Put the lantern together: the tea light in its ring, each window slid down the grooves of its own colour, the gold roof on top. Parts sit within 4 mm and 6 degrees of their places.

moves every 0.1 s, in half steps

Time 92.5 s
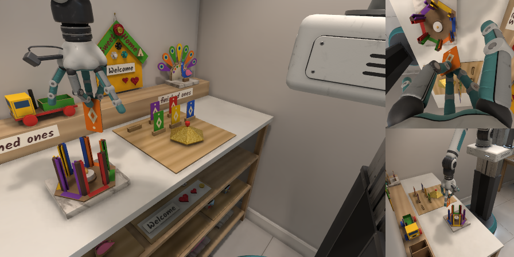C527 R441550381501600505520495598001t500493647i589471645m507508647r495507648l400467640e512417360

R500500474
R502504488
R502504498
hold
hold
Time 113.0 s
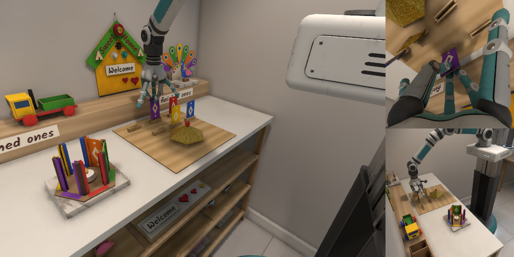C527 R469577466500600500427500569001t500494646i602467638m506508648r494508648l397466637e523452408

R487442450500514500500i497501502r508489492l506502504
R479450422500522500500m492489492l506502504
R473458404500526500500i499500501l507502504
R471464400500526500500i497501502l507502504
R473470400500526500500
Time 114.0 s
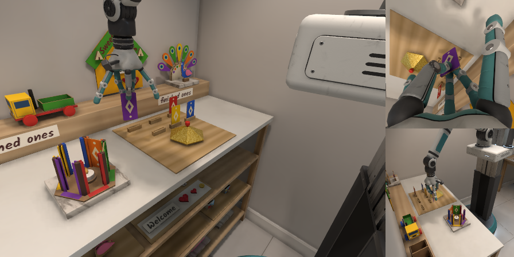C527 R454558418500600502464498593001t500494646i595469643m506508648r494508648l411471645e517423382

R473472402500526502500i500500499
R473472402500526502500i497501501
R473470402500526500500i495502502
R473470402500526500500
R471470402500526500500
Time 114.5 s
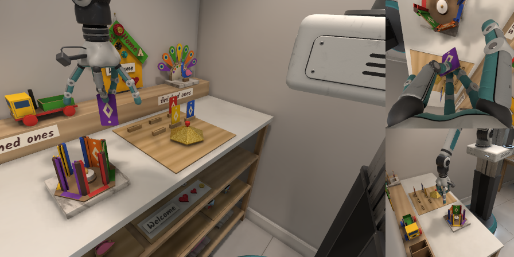C527 R445551391500600503488497599001t500494646i590471644m506508648r494508648l411471645e515416367

R473472402500526500500
R473472402500526500500
R473474402500526500500
R473478400500526500500
R473484404500524500500
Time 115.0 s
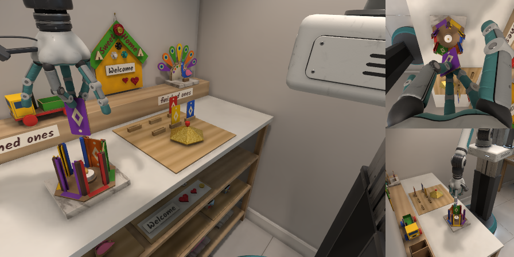C527 R437545364501600504512496599001t500494646i590471644m506508648r494508648l411471645e513414353

R477502418500522500500
R483518438500518502500
R492528464500510500500
R498526486
R502520496t500510494r507491493
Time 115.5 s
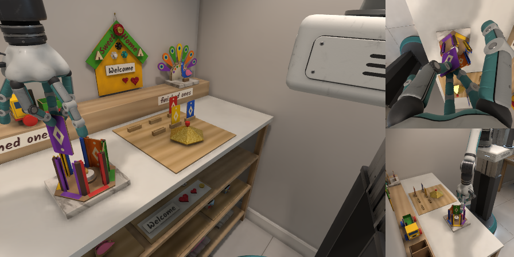C527 R434550352502600505523495597001t500494646i590471644m506508648r494508648l411471645e509419346

R504510500
R504504500
hold
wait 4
R504496504
hold
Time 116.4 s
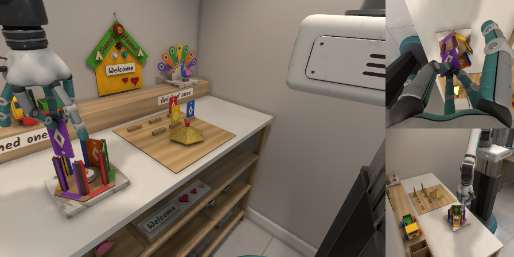C527 R434551352502600504523495597001t500494646i590471644m506508648r494508648l411471645e508420346

R504498502
hold
R504498500
R504498500500500502500
R504502498500500504500
R506508496500500504500
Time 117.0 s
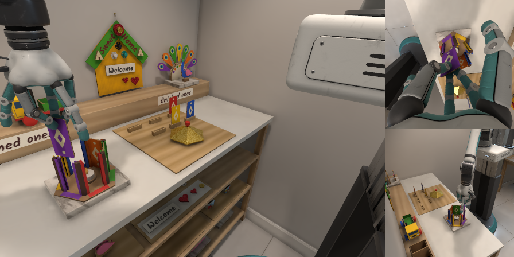C527 R434552352501600504523495597001t500494646i590471644m506508648r494508648l411471645e509419346

R504508498502500504500t500510493m490490492r507492494
R504506500
R502506502
R504508502
R504510502
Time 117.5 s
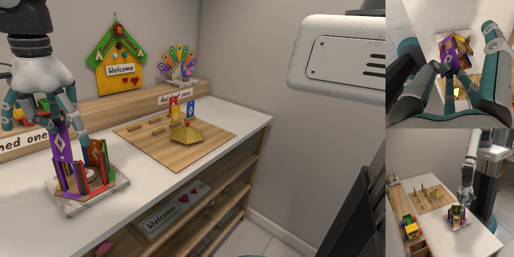C527 R434554352499600505523495597001t500494645i590471644m505508648r494508648l411471645e508420346

R504512500
R504512500t499509495m492490492r507493495
hold
hold
R504502500
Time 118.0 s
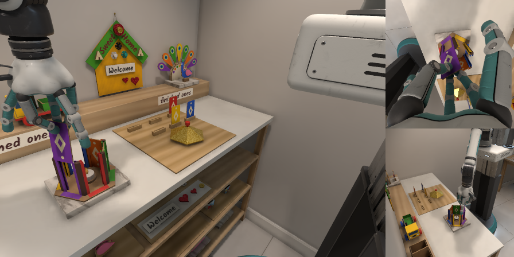C527 R434555352499600506523495597001t500496644i590471644m505509647r493509648l411471645e508421346

R504496500
R502494498508500496500
R502492496516500494500r508490493
Rt499508496r509488492
R504494498504502500500
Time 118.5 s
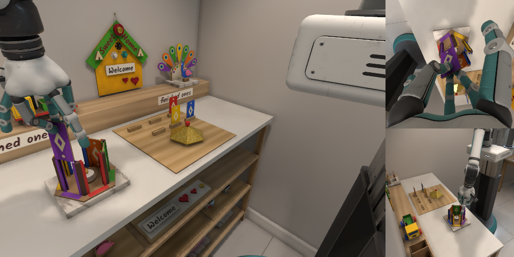C527 R434554351502599513522487597001t500495645i590471644m505509647r494509648l411471645e507421344

hold
R504496502500500500500
hold
Rm492488492r510489491
hold
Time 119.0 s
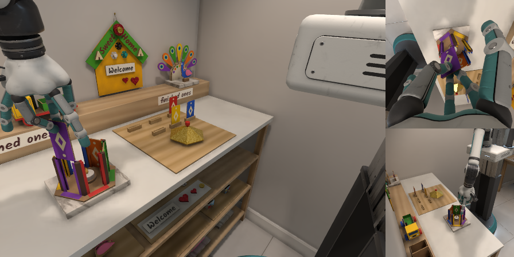C527 R434554352502599513523487596001t500495645i590471644m506509648r494509648l411471645e507421343

R502496500502498502500
R502494500504498502500
R502496500
R502502500
R502506502t499508495m493488492r511489491
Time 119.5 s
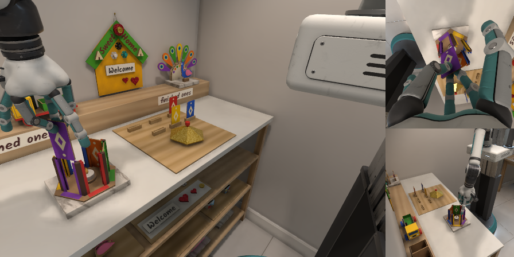C527 R434554352501599515522485596001t500495645i590471644m506509648r494509648l411471645e507421343

R502508502
R504510500
R504512500
R504508500
Rt499507495m493487492r512489491
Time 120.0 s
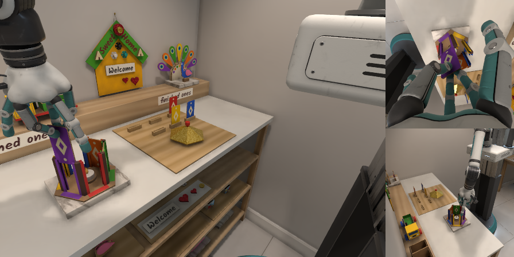C527 R434557352501599515522485596001t500495645i590471644m506509648r494509648l411471645e506423343

hold
hold
R504514500m493488492r507489492
R504532500502502500500
R502552502502502502500
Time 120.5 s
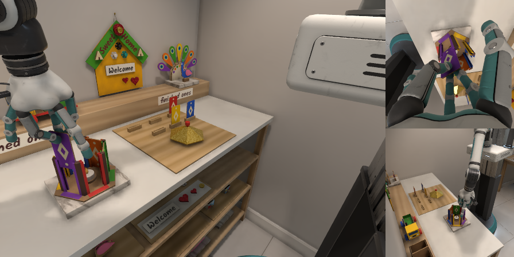C527 R434561352501599515523485596001t500494645i590471644m506508648r494508648l411471645e505425343

R502564502500502502500
R504570502500504502500r509489492
R504568500
R504548500
R504526500
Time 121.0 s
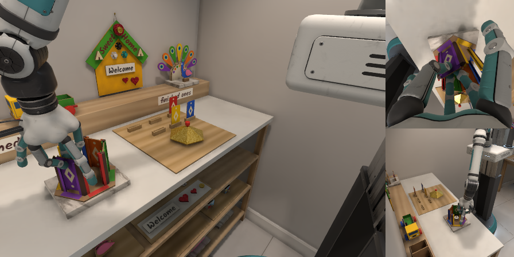C527 R434578352501599516525485596001t500494645i590471644m506508648r494508648l411471645e499437343

R502508500t500508496r510490492
hold
hold
Rr511490491
Rt500506497m495491495r508492494
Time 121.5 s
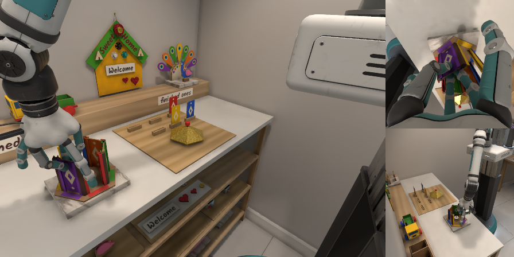C527 R434579352501599516525485596001t500495645i590471644m506508648r495509648l411471645e499438343

R504500502t500502499m498497498r503497498
Rt500499500m500500499r499500500
Rm500500499r499500500
R502498500t500499499m500500499r500501499
Rm500501499r500501499
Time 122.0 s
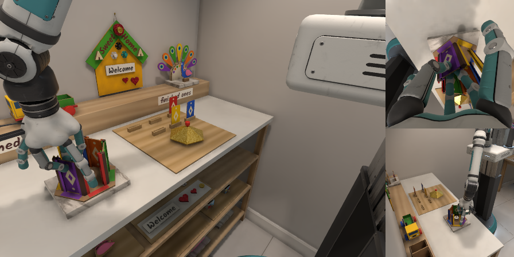C527 R434579352501599516525485596005t500492646i590471644m508510648r493510648l411471645e499438343

Rt500497500i502499499m501502500r499502500l498499499
Rt500492500i509497496m503504499r497504499l491497496
Rt500488501i513496493m504506500r496506499l487496493
Ri513496492r496505499l487496492
Ri512496491m503504500l487496491
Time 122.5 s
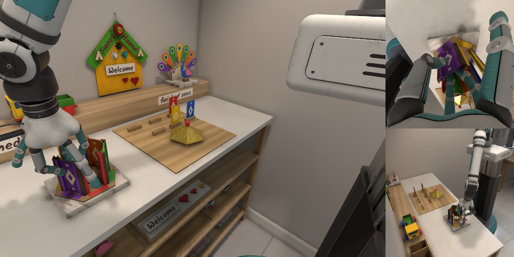C527 R434579352501599516525485596022t500481646i602467638m511515647r489515647l398467638e499438343

R502496502i511496491l489496491
R502484502l492497493
R504468502i505498496
R508448506500496500500i503499498l497499497
R514434518498488500500
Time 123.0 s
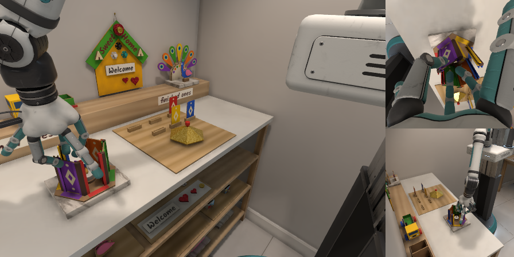C527 R435571353500599515523485596025t500480646i613463629m512517647r488516647l388463629e501433343

R528438544498482500500
R541454572496478500500
R549474589496474500500
R553490593496474498500
R555500593496474498500
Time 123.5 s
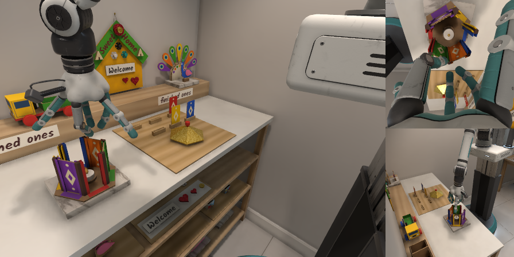C527 R446563373497599511501489599025t500480646i612464630m512517647r488516647l387463629e509420354

R553502593498474500500
R553504593498474500500
R553504595498474498500
R553504595496474498500
R553504593496474498500
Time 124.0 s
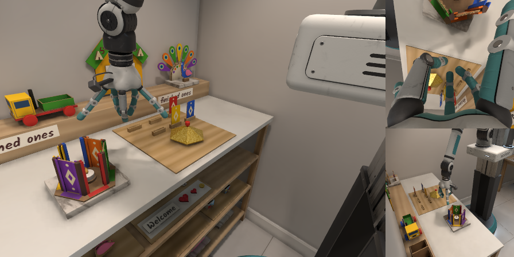C527 R460565398496600507477492597025t500480646i612464630m512517647r488516647l387463629e515418370

R553504593498474498500
R553504593498474498500
R553504593498474498500
R553504595498474498500
R553504595498474496500
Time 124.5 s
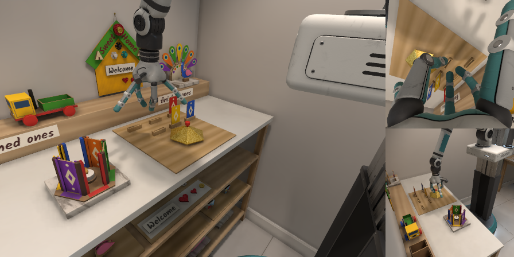C527 R473566423496600504454495589025t500480646i612464630m512517647r488516647l387463629e522419385

R553504593498474496500
R553504593498472498500
R551504593498474498500
R553508593498474496500
R551512589500474496500
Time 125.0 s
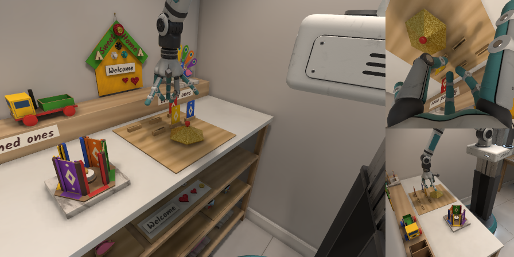C527 R487568447499600500434499575025t500480646i612464630m512517647r488516647l387463629e529424399

R543516576500478498500
R533518560500484498500
R522522536500490498500
R512522518
R506516506
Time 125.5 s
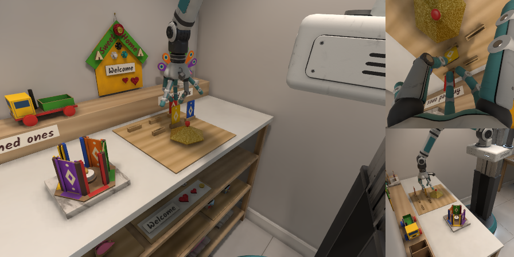C527 R493574459500600500426500567025t500480646i612464630m512517647r488516647l387463629e533432407

R502510500
hold
hold
R502498498
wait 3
R500498498
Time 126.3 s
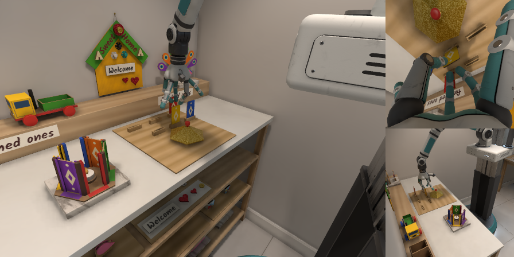C527 R494575459500600500426500567025t500480646i612464630m512517647r488516647l387463629e533433408

hold
hold
hold
R498514498t500503501m497497500r502497500
R496530500500502500500t500504501m497496500r503495500
R496534500t500505500m497496500
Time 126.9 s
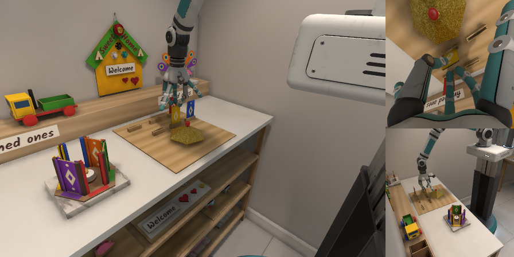C527 R493579459500600500426500568020t500482647i612464630m511515647r489515647l387463629e532436409

R498524502t500506499m497495499r504495499
R502516500t500506499m497495499r504495499
R502510500t500505500m497496500r504495500
Rt500504500m497496500r503496500
R502500498t500504500m497496500r503495500
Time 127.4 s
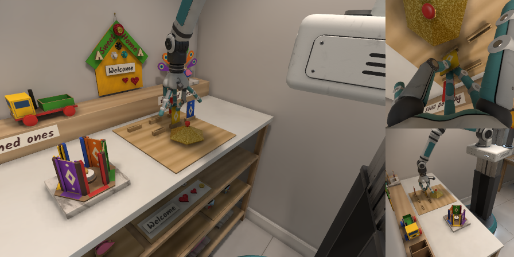C527 R492583459500600500427500568006t500490647i612464630m508509647r494508647l387463629e531440410

Rt500505500m496495500r505494501
Rt500500499m495494502r503497501
Rt500503498m495495499r504496496l500500501
Rt500507495i499500501m494494493r506493492l502501503
R502496498t500512494i495502504m492492490r508491491l506502505
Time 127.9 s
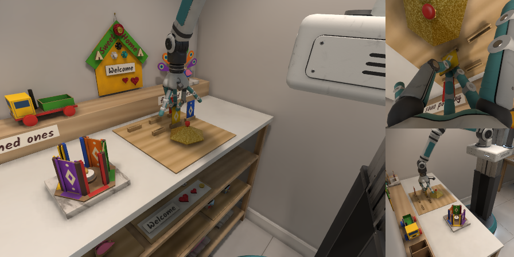C527 R492583459500600500427500568002t500491647i612464630m506506650r494506648l387463629e531440410

R502486500t500512493i492503507m492492490r508491492
R500474498m492492492l509503507
R496456492500496500500t500509494i494502505r508490492l505502504
R490442482500492500500i494502505r507490493l503501502
R472440456500484502500t500509495
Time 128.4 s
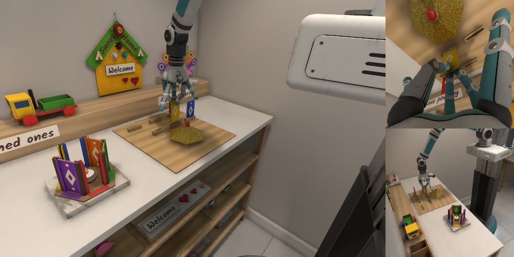C527 R491575458500600500425500566001t500493646i603467638m507507647r495507647l401468641e532433407

R455446430500478502500
R445454415502474500500
R443460413500474500500
R443462411500476500500r508489492l497499498
R443464411500476502500
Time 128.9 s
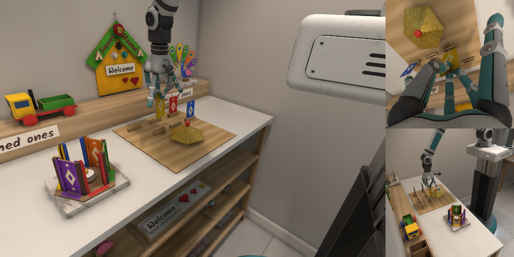C527 R477563437499600501412499548001t500493646i599468641m506507647r494507648l404469642e526421393

R443464413500474502500
R443466413500474502500
R443466413498474502500
R445466413498474500500
R443464413500476500500
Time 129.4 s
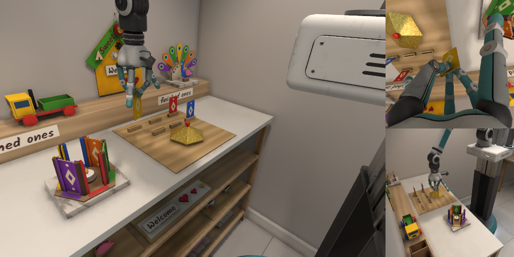C527 R461554413498600501403498526001t500493646i598468641m506507647r494507648l403468642e521415379

R443464413500476502500
R445464413498474502500
R445464415498474502500
R443464415500476502500
R443464413500476502500
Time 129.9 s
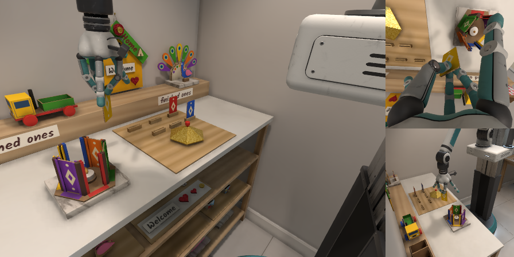C527 R445545390497600501400497503001t500493646i598468641m506507647r494507648l403468642e517412365

R445466413498474502500
R443470413498474502500
R443484413500474502500
R447504417500476502500
R459528438498478502500
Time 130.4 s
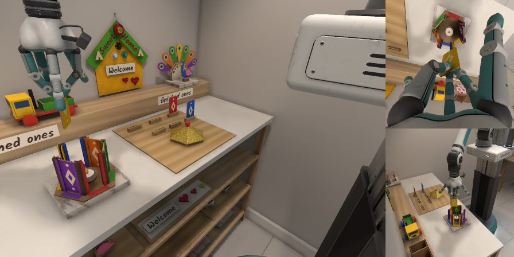C527 R429540367496600500402496479001t500493646i598468641m506507647r494507647l403468642e512416354

R474546462498482500500
R490546482
R500534494500496502500
R504520500m491493493
R504510502
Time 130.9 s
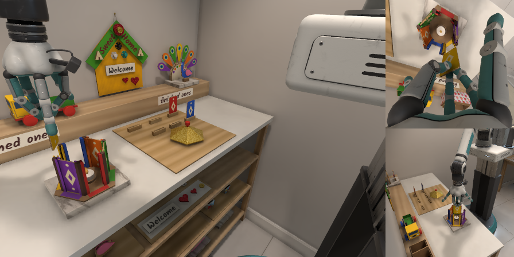C527 R425550361496600499405496470001t500493646i598468641m506507647r494507648l403468642e507423352

R502502502m493492493
hold
R502498500
R504498500
hold
R502504500502498500500
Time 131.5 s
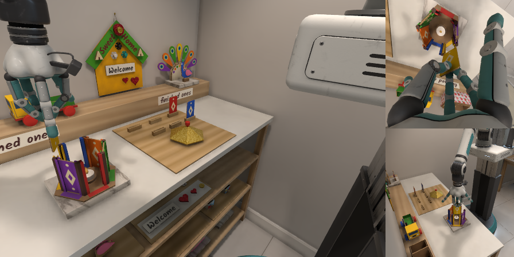C527 R425551361496600499405496471001t500493646i598468641m506507647r494506648l403468642e506423352

R502510498504496498500
R502512498504496498500
R502508500
R504506500m492491494
R504506500
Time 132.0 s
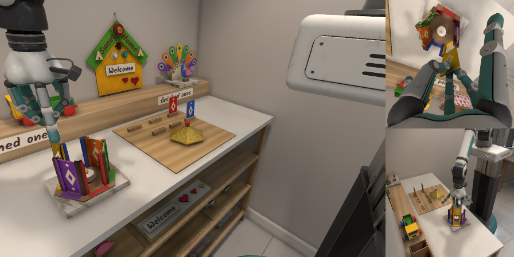C527 R425554361497600501405497468001t500493646i598468641m506507647r494506648l403468642e505426352

R504510500
R502510500
R502506500
hold
R504498502
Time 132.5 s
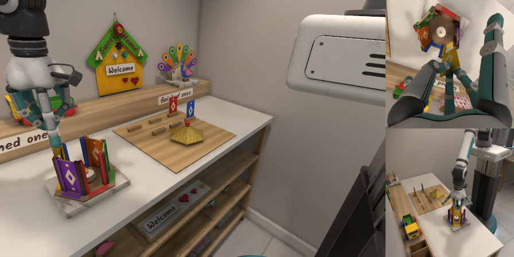C527 R425556361497600501405497468001t500493646i598468641m506507647r494506648l403468642e504427352

R504498502
hold
hold
hold
R504498502
hold
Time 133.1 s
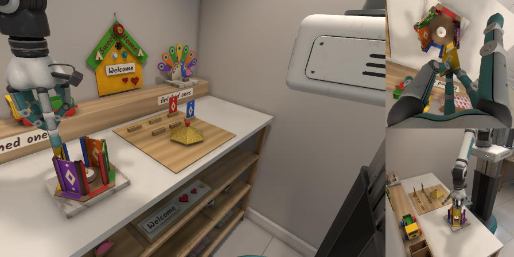C527 R425556361497600501405497468001t500493646i598468641m506507647r494506648l403468642e504427352

Rt500508495m491492493
hold
Rm493492493
R504506500
R502522500
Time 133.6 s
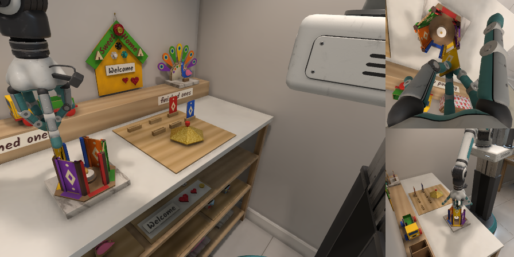C527 R425558361497600501405497468001t500492646i598468641m506507647r494506647l403468642e504427352

R502542500
R502558500
R502568500
R502570500498500500500
R502556502
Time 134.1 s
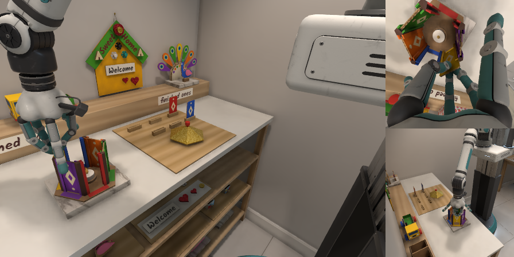C527 R425575361498600500405498468001t500492646i598468641m506507647r494506647l403468642e499438352

R504536502
R504516500
hold
R502500500
hold
